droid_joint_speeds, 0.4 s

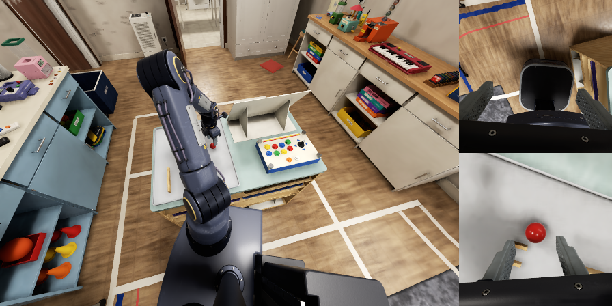R joints 43 28 -46 105 29 37 33, 139 -592 74, 0 0 -100, -70 71 0, 53. L joints -23 17 2 87 -19 86 28, 425 131 376, 0 0 -100, 0 -100 0, 110. Torso joints 475. Base. Head -83 57. Camera -20 -71 756, 6 -55 -83, -99 -12 0

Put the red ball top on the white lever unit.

[0.23, 0.23, 0.23, -0.03, 0.22, -0.20, -0.18, 0.52, 0.00, 0.00, 0.00, 0.00, 0.00, 0.00, 0.00, 0.00, 0.000, 0.000, 0.000, 0.000, 0.00, 0.00]
